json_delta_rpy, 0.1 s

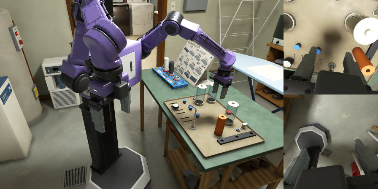R 419 -383 416, 0 0 -100, 0 -100 0, 94. L 548 333 183, -1 1 -100, 81 -58 -1, 56. Base. Camera 723 -674 736, -50 70 -51, 82 58 -1

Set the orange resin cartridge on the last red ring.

{"left": {"position": {"x": 11.6, "y": -21.2, "z": -3.5}, "rotation": {"roll": -0.1, "pitch": -0.4, "yaw": -0.4}}}
